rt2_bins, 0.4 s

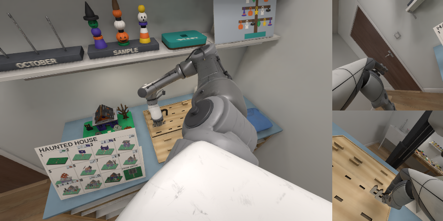R 403 -473 900, 5 -4 -100, -78 62 -7, 0, tips 17 43 134, 18 59 135, 7 49 67, -11 47 60. L 520 354 1042, 46 0 -89, -89 1 -46, 104, tips 9 10 133, 25 -112 135, 6 -113 135, -11 -113 131. Base. Head -58 47. Camera 96 -69 1570, 36 -58 -73, -85 -53 0

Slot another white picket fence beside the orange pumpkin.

0 180 186 126 119 116 130 255 128 128 128 128 128 128 128 128 128 128 128 128 128 128 128 128 128 128 0 128 128 128 128 128 128 128 128 128 128 128 128 128 128 128 128 128
